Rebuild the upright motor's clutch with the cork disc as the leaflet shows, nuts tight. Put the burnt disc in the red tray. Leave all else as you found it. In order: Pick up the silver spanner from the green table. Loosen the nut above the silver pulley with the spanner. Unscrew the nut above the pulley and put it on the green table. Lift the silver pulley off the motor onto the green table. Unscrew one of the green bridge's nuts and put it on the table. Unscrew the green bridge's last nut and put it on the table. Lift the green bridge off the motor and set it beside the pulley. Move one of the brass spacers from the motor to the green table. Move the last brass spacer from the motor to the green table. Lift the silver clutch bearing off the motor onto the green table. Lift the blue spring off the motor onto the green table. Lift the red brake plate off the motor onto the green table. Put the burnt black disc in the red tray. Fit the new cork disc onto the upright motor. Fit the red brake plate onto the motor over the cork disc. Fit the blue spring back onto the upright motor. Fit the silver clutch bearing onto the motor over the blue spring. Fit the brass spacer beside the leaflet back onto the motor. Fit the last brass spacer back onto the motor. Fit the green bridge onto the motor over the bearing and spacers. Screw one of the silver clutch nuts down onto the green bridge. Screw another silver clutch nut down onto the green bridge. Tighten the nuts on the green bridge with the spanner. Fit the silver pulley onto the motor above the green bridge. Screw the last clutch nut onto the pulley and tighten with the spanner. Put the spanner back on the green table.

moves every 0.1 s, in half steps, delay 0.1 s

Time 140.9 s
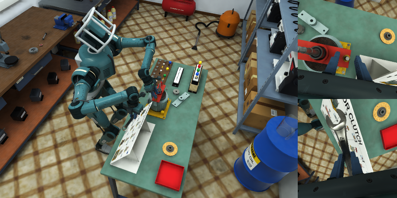C550 R484767438500600500587500451017e413727422 L525792507548586484467500405038e511733589

L498538500
L500530500
L500518500
hold
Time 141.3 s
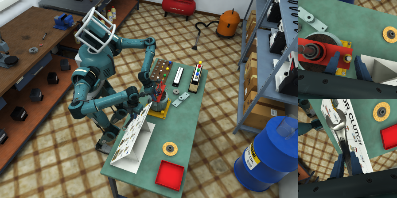C550 R484767438500600500587500451017e413727422 L525800507547586484467500405038e511738588

hold
L500500500500500500462
hold
hold
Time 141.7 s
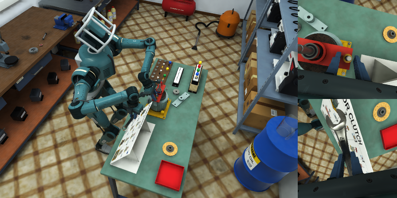C550 R484767438500600500587500451017e413727422 L525800507547586484467500405028e511738588

hold
hold
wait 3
L500480500
L500460500
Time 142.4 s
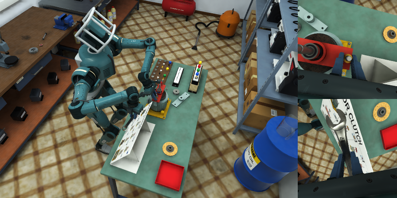C550 R484767438500600500587500451017e413727422 L525800507547586484467500405019e511738588

L500444500
L500434500
L500428500e490458505
L492434498500504500500
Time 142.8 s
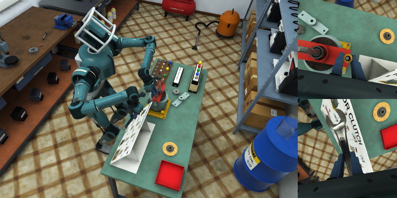C550 R484767438500600500587500451017e413727422 L525789507548586484467500405019e510732589

L454452497500524500500
L414482497500546502500
L400526498500558500500
L404564497500560500500
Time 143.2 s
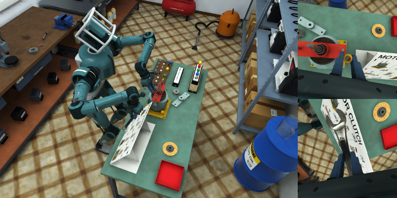C550 R484767438500600500587500451017e413728422 L515779506544586476451500413019e509727592

L418592497500556502500
L434604498500548502500
L446612497500538502500e510560493
L456616496500530502500e505562486
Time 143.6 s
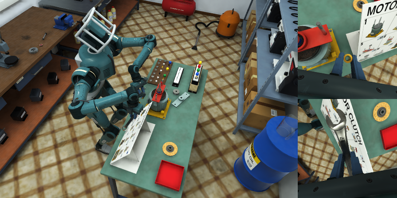C550 R484767438500600500587500451017e413728422 L498797506531587460421500439019e512737594

L464618498500524500500e503572486
Re500502500 L468616500500520500500e499574486
L472614500500518500500e495572484
L476602497500514500500e493564486
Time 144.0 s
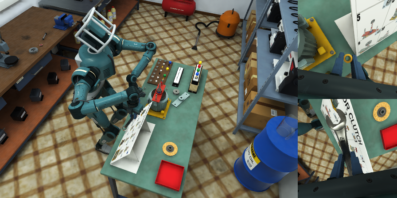C550 R484767438500600500587500451017e413728422 L488825505521587455410500457019e512755590

L482582499500510500500e491556490
L488560501500508500500e494538496
L494540500e494526494
L498528500e496520498
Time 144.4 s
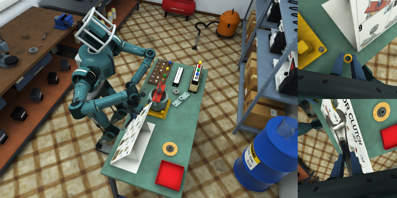C550 R484767438500600500587500451017e413728422 L485840504518587454407500463019e511763589

L500516502e498512500
Le500504502
hold
hold
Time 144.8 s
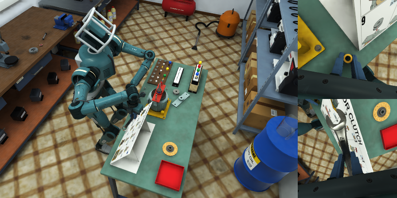C550 R484767438500600500587500451017e413728422 L485844505518587454407500464019e510766589

L500500498500500500511
hold
hold
hold
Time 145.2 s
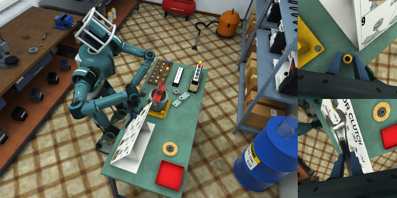C550 R484767438500600500587500451017e413728422 L485844504518587454407500464030e510766589

L500496500
L500480500
L504458502498498500500
L520428507500492500500e511446513
L537402510500486500500e513426523
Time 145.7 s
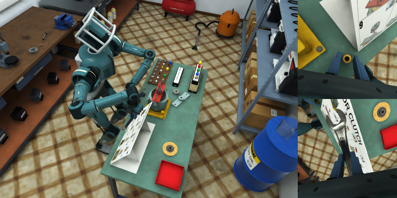C550 R484767438500600500587500451017e413728422 L485840504518587453407500463030e511764589

L545388514500482500500e512418531
L545386516500482500500e506424536
L549382515500482500500e500422534
L551384515500480500523e496426534
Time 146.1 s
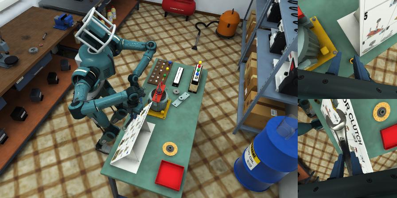C550 R484767438500600500587500451017e413728422 L494817507524586456412500453030e513747596

L553386517500478500500e492432535
L553386519500478500500e490438537
L559388523500476500500e486440533
L566394526500470500500
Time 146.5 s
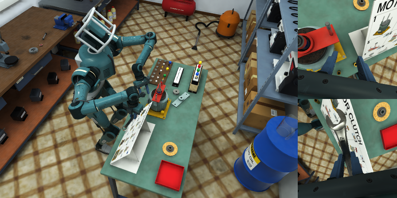C550 R484767438500600500587500451017e413728422 L505793511530586460420500440053e512733604

L576406536502462500500
L585424543502452500500
L589462553500438500500
L579508554500436498500
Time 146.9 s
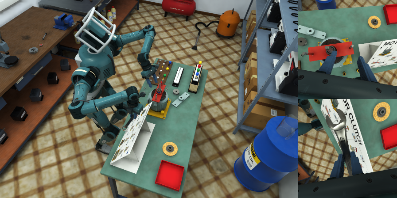C550 R484767438500600500587500451017e413728422 L521772519540587470440500420053e509723610

L548546533500458498500
L519566513
L500572502502498500500
L498568500
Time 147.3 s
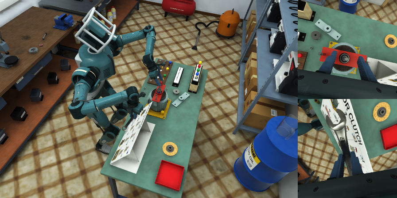C550 R484767438500600500587500451017e413728422 L532779526547587483468499405053e510725610

L498556498e506518494
L498542500
L498522500
hold
